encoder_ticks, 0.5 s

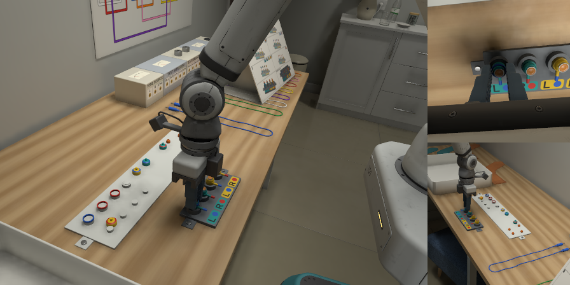R joints -18 38 116 0 26 23, 511 143 39, 0 0 -100, -9 -100 0, 19. Torso joints 439. Base. Camera 375 597 464, 20 -83 -52, -95 -29 10
1847,2485,3365,2047,2344,2306,19,439,0,0,2048

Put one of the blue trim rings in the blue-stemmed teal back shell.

1848,2488,3367,2047,2340,2305,34,439,0,0,2048
